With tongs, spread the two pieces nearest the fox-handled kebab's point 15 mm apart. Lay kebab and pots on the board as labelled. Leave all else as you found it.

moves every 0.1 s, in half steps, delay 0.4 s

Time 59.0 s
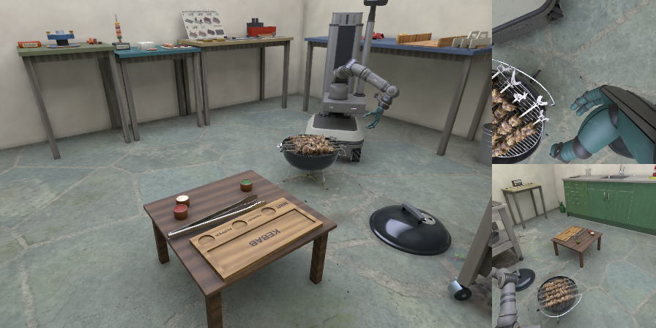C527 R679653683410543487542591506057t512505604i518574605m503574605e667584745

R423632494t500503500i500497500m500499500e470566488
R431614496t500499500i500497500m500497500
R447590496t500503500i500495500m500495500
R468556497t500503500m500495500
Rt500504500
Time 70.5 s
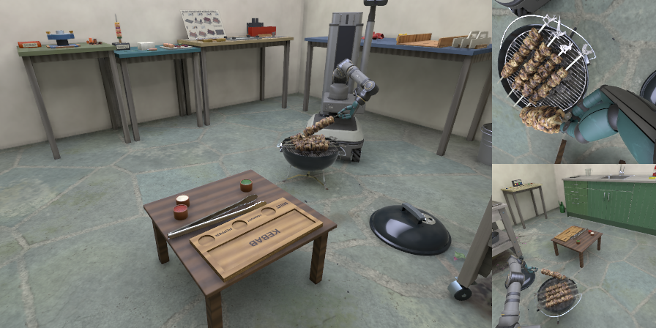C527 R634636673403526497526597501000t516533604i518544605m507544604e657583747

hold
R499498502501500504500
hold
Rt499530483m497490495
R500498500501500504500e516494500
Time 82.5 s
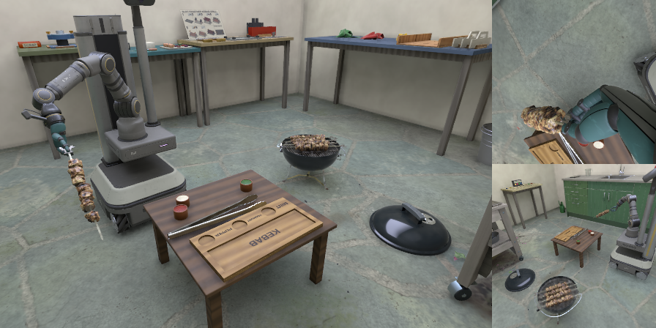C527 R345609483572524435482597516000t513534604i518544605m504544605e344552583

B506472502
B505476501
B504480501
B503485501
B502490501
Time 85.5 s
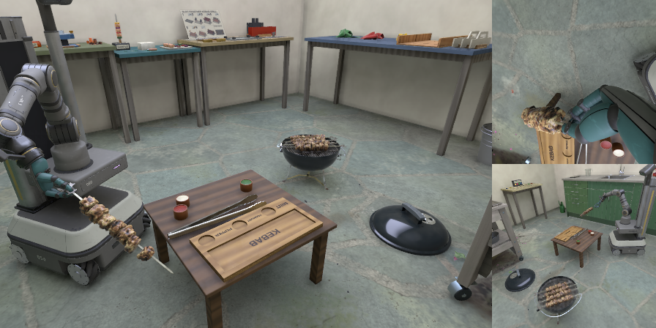C527 R385609419596524485476597504000t513534604i518544605m504544605e330552501

B533429589
B532431587
B531433585
B530435582
B529438579
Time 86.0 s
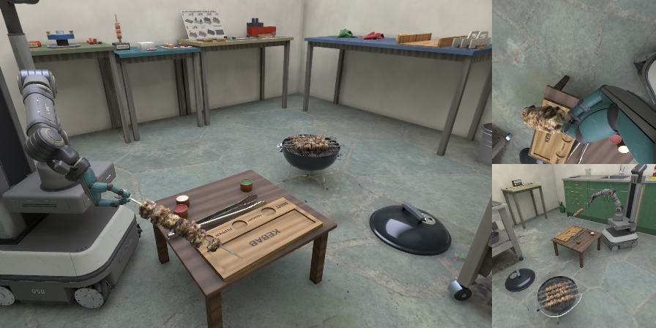C527 R425609412596524516476597496000t513534604i518544605m504544605e347552473

Rt501530483 B527441575
B525444570
B523448565
B521453560
B518457554
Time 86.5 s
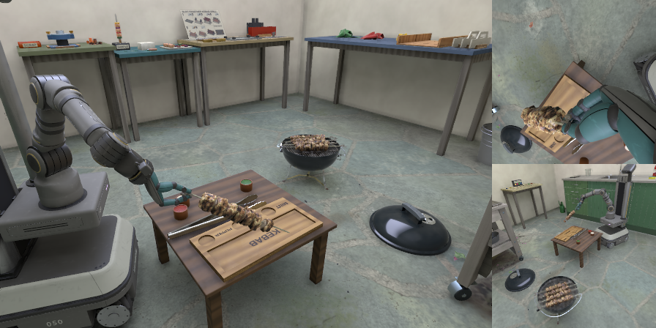C527 R463609417587524543478597489000t513534604i518544605m504544605e370552452

B515462547
B513467540
B511473533
B509479526
B506485519
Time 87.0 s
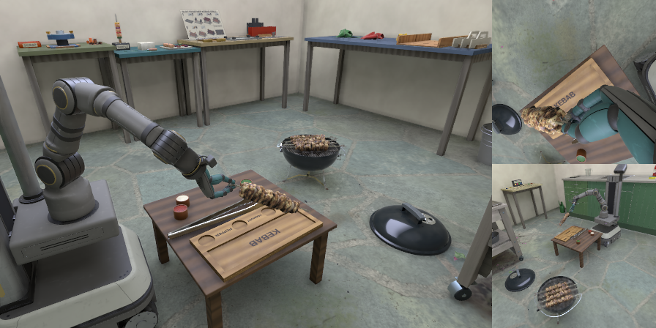C527 R490609428575524562481597485000t513534604i518544605m504544605e391552442

B504491512
hold
hold
hold
R491514510
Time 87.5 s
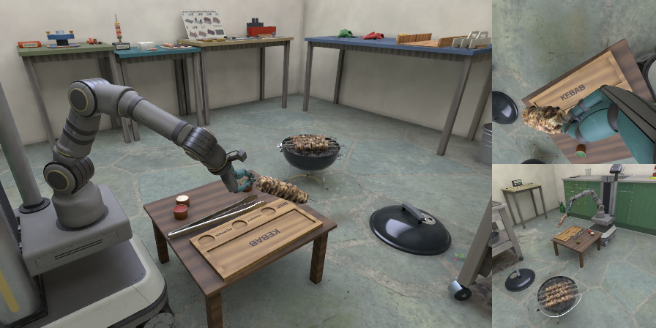C527 R502609435568524570483597483000t513534604i518544605m505544605e402552438

R484532521
R474552534
R468564543502498499500
R468562541
R472552534
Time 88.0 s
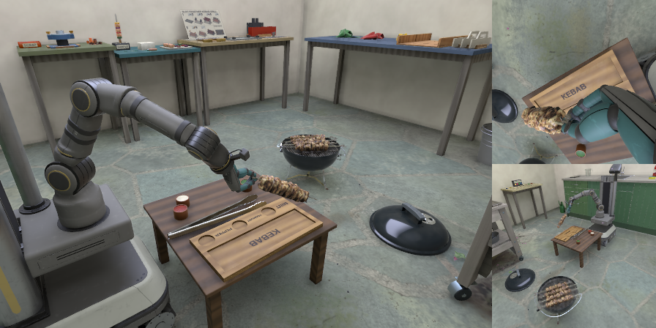C527 R503609436567524570483597482000t513534604i518544605m505544605e403551438

R482532522501498498500
R491516512
hold
hold
hold
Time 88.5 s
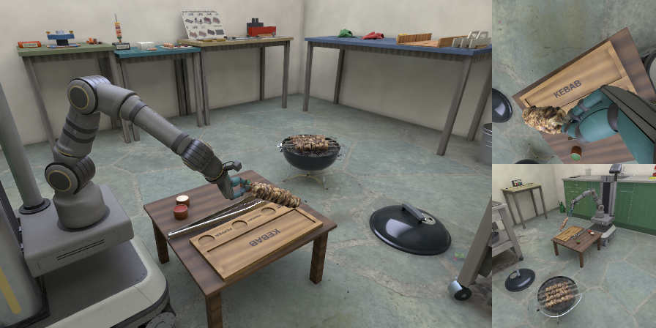C527 R497620443567524571483597483000t513534604i518544605m505544605e401550440

R498520499
R496540499
R489556493
R484558490501500498500
R478558484500500500500
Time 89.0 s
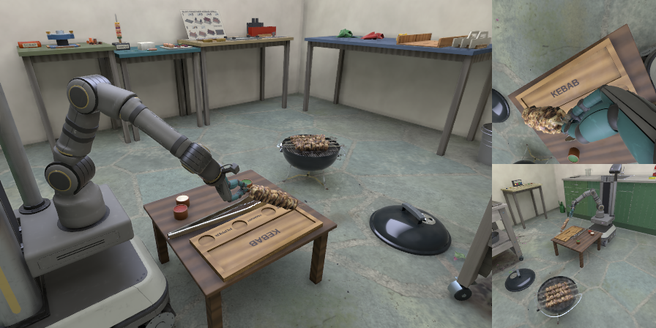C527 R496623445566524571484597482000t513534604i518544605m505544605e401550440

R474556481
R472552480500500500500
R474546483
R481532487500500500500
hold
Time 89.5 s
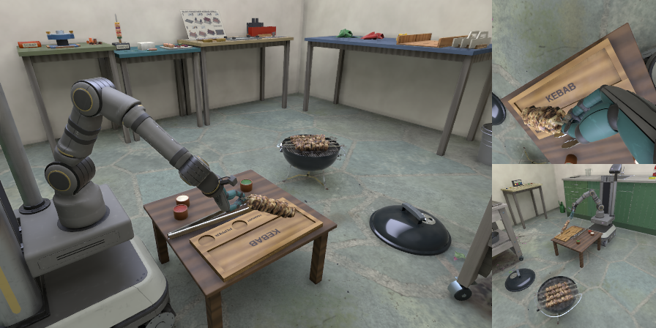C527 R494632444566525571483597482000t513534604i518544605m505544605e404552439

hold
hold
R500500500500500500500
hold
hold
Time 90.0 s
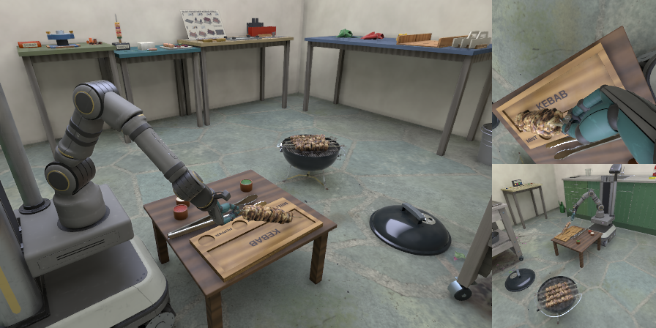C527 R490640440566525571483597481000t513534604i518543605m505544605e405553437

R491522494497504503500t502528485i498482491m499492497
R482546489495508505500t501525487i498484492m499493497
R472572482492514508500t501523489i498486493m500495498
R468584481489516511500t501522490m501497499
R466592479488520513500t501521490i498488494
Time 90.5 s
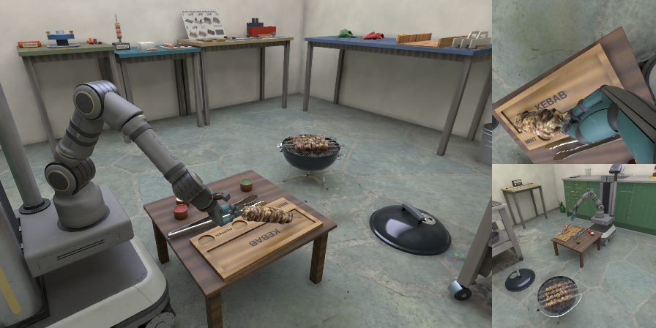C527 R490641440566526571482597481000t513534604i518543605m505544605e405553437

R468596481488520515500t501520491i497491496m500495498
R473588484488518513500t502519492i497492497m500493497
R478576488489514511500t502517492i498490495
R484562490491510510500t502516493
R488554492492506508500i498488494
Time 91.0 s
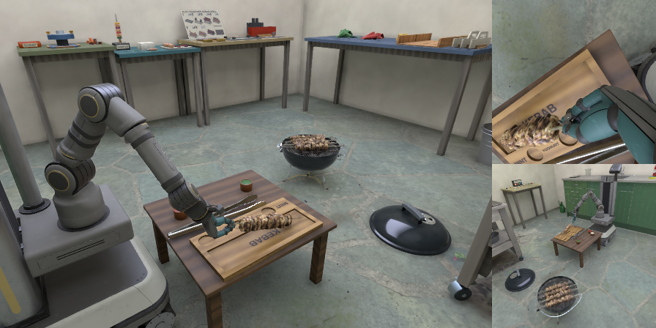C527 R485653437569533564475594478000t511534604i520542605m504546606e408555436

R491550495494504509500t503515493
R493544496494502509500
R497532497t505515494i501485493m500492496
hold
R498508499
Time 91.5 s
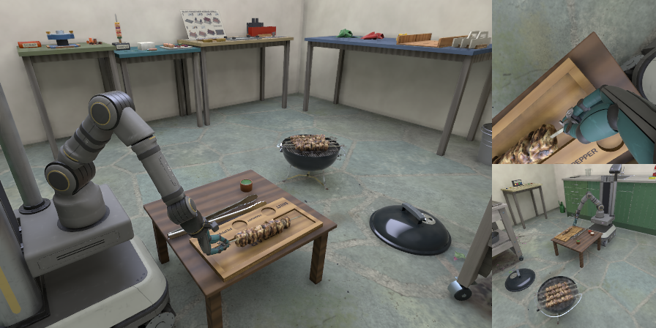C527 R481668434572542555466591474000t511535603i517544605m503547607e414560436

Ri498490496m501494497
hold
hold
R501500502493500511500t503513495i499492496m500496497
R503500503487500517500t501504499i500497499m500499499
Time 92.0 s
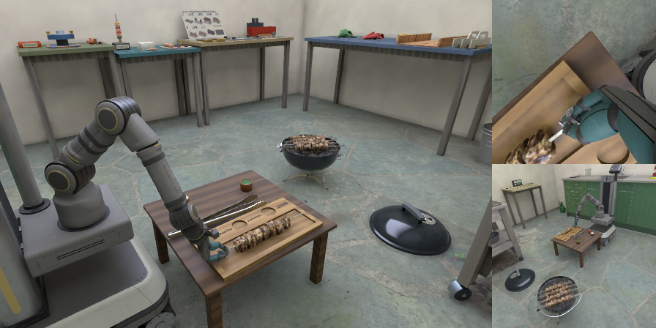C527 R480674433571546553463589472000t511534604i520543605m502545606e417563436

R505502505481500524500t500499500i501500500m500501500
R507502504481502526500t500499500i501500500m500501500
R507502504478502527500t500499499i501500499m500502500
R507502504478500527500t500500499i500500499m500503500
R505502503481500524500t501496500i500504499m500507500
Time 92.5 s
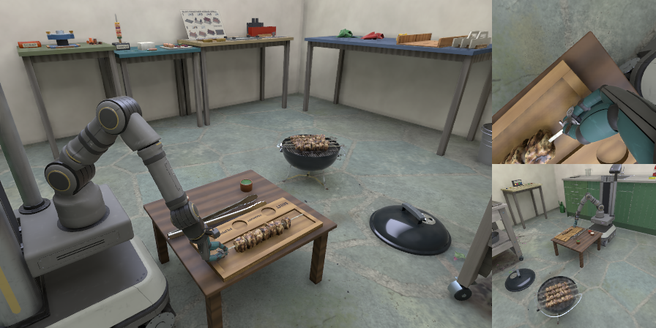C527 R480674434570549552460587471000t511534604i518545605m503546606e418563438

R502500501484500521500t501490500i500510499m500511499
R497500497487500517500t502489500i499511499
R490496491488500513500t502490499i499507500m501505499
R481496487t501497500i499502500m501504500
R474490481t500502501i499499501m501505501
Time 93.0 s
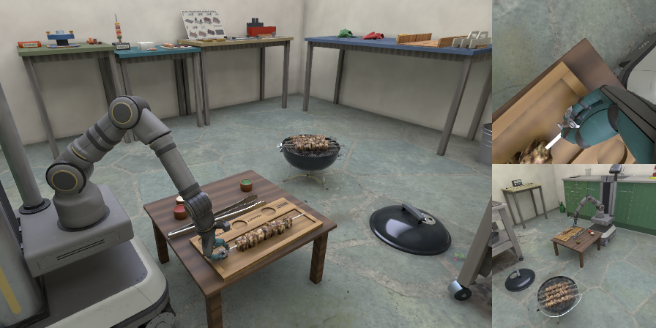C527 R481675434560566545447575461009t511528604i519549605m503549606e420565450

R469480477t500504501
R466466474m500506501
R471442478m500505501
R476420483m499500500
R481410487
